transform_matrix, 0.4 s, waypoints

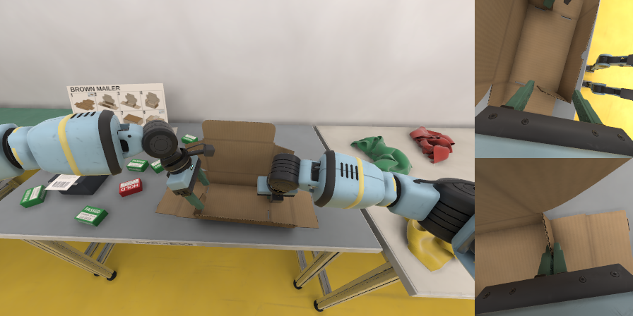R 540 -118 35, 34 -2 -94, -5 -100 0, 2. L 495 104 110, -2 -33 -94, -100 5 0, 75. Base. Head 0 42. Camera 196 0 519, 75 0 -67, 0 -100 0
right matrix: 0.937 -0.048 0.345 0.540 -0.046 -0.999 -0.016 -0.118 0.345 -0.001 -0.939 0.035; gripper: 0.002
left matrix: -0.045 -0.999 -0.017 0.495 -0.944 0.048 -0.327 0.104 0.328 0.001 -0.945 0.110; gripper: 0.075
base: 0.000 0.000 0.000
head: -0.002 0.731

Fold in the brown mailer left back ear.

right matrix: 0.943 -0.048 0.328 0.540 -0.047 -0.999 -0.013 -0.118 0.329 -0.003 -0.944 0.029; gripper: 0.000
left matrix: -0.044 -0.999 -0.022 0.522 -0.888 0.049 -0.457 0.200 0.457 0.000 -0.889 0.104
